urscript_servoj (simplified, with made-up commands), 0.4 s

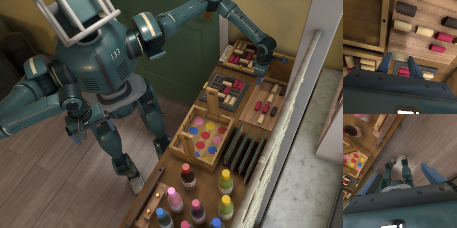R joints 115 39 -86 119 -63 97 -97, 333 -115 352, 0 0 -100, 0 -100 0, 110. L joints 92 107 -114 89 90 -69 18, 231 636 73, -1 0 -100, 59 -81 0, 44. Torso joints 490. Base. Camera 968 6 1221, -55 13 -82, 42 90 -13
right: servoj([2.0145, 0.6756, -1.5086, 2.0840, -1.0993, 1.6887, -1.6934])
right: rq_move(0)
left: servoj([1.6004, 1.8697, -1.9869, 1.5473, 1.5714, -1.1956, 0.3128])
left: rq_move(153)
set_torso([0.490])
set_base([0.000, 0.000, 0.0000])

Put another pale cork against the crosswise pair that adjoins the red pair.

right: servoj([2.0167, 0.6755, -1.5069, 2.0817, -1.0966, 1.6910, -1.6946])
left: servoj([1.5444, 2.1321, -1.9655, 1.9081, 1.4776, -1.1758, 0.4091])
left: rq_move(166)
set_torso([0.489])
